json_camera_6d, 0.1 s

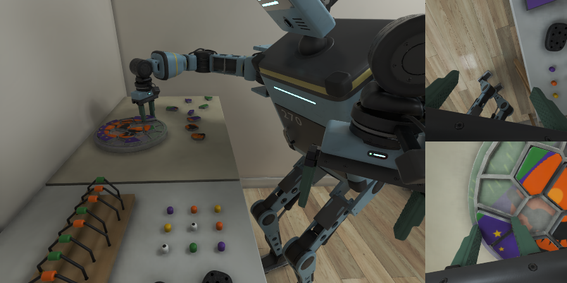R -285 -111 1021, 0 88 48, -47 42 -77, 46. L 191 98 323, -1 88 48, -88 -23 41, 110. Base. Camera 439, 1 -88 -48
{"right": {"position": [-0.285, -0.111, 1.021], "rotation": [0.880, 0.227, -0.417, -0.475, 0.424, -0.771], "gripper": 0.046}, "left": {"position": [0.191, 0.098, 0.323], "rotation": [-0.468, 0.420, -0.778, -0.884, -0.231, 0.407], "gripper": 0.110}, "base": [0.000, 0.000, 0.000]}

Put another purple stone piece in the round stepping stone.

{"right": {"position": [-0.285, -0.106, 1.024], "rotation": [0.880, 0.228, -0.417, -0.475, 0.424, -0.771], "gripper": 0.036}, "left": {"position": [0.191, 0.098, 0.323], "rotation": [-0.468, 0.420, -0.778, -0.884, -0.231, 0.407], "gripper": 0.110}, "base": [0.000, 0.000, 0.000]}
